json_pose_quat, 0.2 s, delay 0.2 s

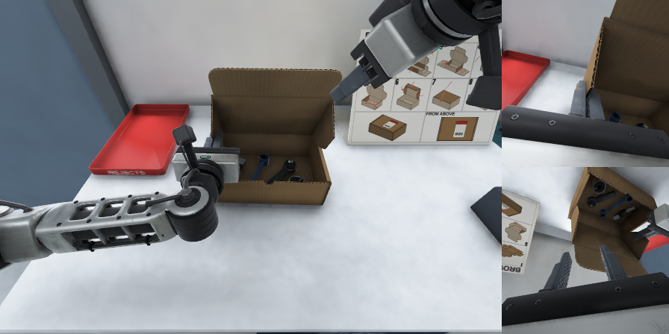R 428 -148 1079, 57 18 -80, -54 82 -20, 48. L 502 75 928, 99 -3 -12, -3 -100 0, 2. Base. Head 0 45. Camera 121 0 1221, 70 0 -71, 0 -100 0
{"right": {"position": [0.428, -0.148, 1.079], "rotation": [0.318, -0.304, 0.898, -0.005], "gripper": 0.048}, "left": {"position": [0.502, 0.075, 0.928], "rotation": [0.009, 0.748, -0.011, 0.664], "gripper": 0.002}, "base": [0.000, 0.000, 0.000], "head": [0.002, 0.789]}

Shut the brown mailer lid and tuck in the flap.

{"right": {"position": [0.454, -0.120, 1.125], "rotation": [0.175, -0.514, 0.839, -0.007]}, "left": {"position": [0.502, 0.075, 0.927], "rotation": [0.006, 0.749, -0.011, 0.662], "gripper": 0.000}}
